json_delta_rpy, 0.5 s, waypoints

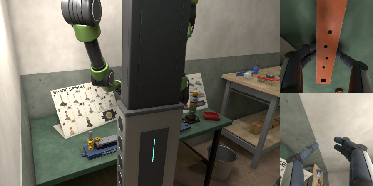R 512 -356 1201, 96 -29 4, -4 1 100, 40, tips 0 -29 145, 12 28 146, -12 28 146. L 467 -121 796, 0 0 -100, -37 -93 0, 44, tips 0 31 145, 12 -30 146, -12 -30 146. Base. Camera -771 319 1489, 86 -36 -37, -37 -93 4

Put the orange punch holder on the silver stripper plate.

{"right": {"position": {"x": 0.4, "y": 0.0, "z": -0.2}, "rotation": {"roll": -0.1, "pitch": 0.0, "yaw": 0.0}, "thumb": {"thumb_x": 0.0, "thumb_y": -0.3, "thumb_z": 0.0}, "index": {"index_x": 0.0, "index_y": 0.9, "index_z": -0.1}, "middle": {"middle_x": 0.0, "middle_y": 0.6, "middle_z": -0.1}}, "left": {"position": {"x": 0.2, "y": -0.2, "z": 9.8}, "rotation": {"roll": -0.3, "pitch": 0.1, "yaw": 0.0}, "grip": 0.23, "thumb": {"thumb_x": 0.0, "thumb_y": -30.0, "thumb_z": -11.2}, "index": {"index_x": 0.0, "index_y": 23.2, "index_z": -6.5}, "middle": {"middle_x": 0.0, "middle_y": 24.9, "middle_z": -7.0}}, "base": {"forward": 0.0, "left": 0.1, "turn_left": 0.0}}
